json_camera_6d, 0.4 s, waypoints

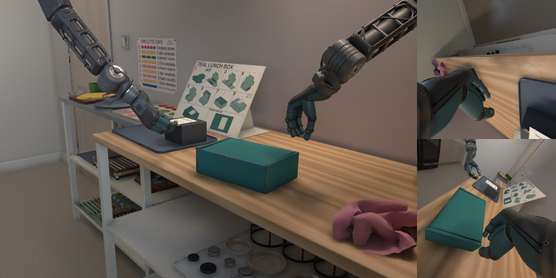R 243 -15 1019, 0 96 26, -55 -22 80, 25, tips 15 27 125, 21 66 125, 4 67 125, -12 67 122. L -129 -49 1232, 68 23 70, -34 -75 57, 24, tips 15 -27 125, 21 -66 126, 4 -66 126, -12 -67 122. Base. Camera 1250, 0 -96 -27
{"right": {"position": [0.243, -0.015, 1.019], "rotation": [-0.834, 0.148, -0.532, -0.552, -0.218, 0.805], "gripper": 0.025, "thumb": [0.015, 0.027, 0.125], "index": [0.021, 0.066, 0.125], "middle": [0.004, 0.067, 0.125], "ring": [-0.012, 0.067, 0.122]}, "left": {"position": [-0.129, -0.049, 1.232], "rotation": [-0.649, 0.626, 0.432, -0.338, -0.746, 0.574], "gripper": 0.024, "thumb": [0.015, -0.027, 0.125], "index": [0.021, -0.066, 0.126], "middle": [0.004, -0.066, 0.126], "ring": [-0.012, -0.067, 0.122]}, "base": [0.000, 0.000, 0.000]}

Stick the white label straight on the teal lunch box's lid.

{"right": {"position": [0.243, -0.014, 1.019], "rotation": [-0.834, 0.149, -0.532, -0.552, -0.220, 0.804], "gripper": 0.025, "thumb": [0.015, 0.027, 0.125], "index": [0.021, 0.066, 0.125], "middle": [0.004, 0.067, 0.125], "ring": [-0.012, 0.067, 0.122]}, "left": {"position": [-0.162, -0.056, 1.283], "rotation": [-0.694, 0.231, 0.682, -0.060, -0.962, 0.265], "gripper": 0.024, "thumb": [0.015, -0.027, 0.125], "index": [0.021, -0.066, 0.126], "middle": [0.004, -0.066, 0.126], "ring": [-0.012, -0.067, 0.122]}, "base": [0.000, 0.000, 0.000]}
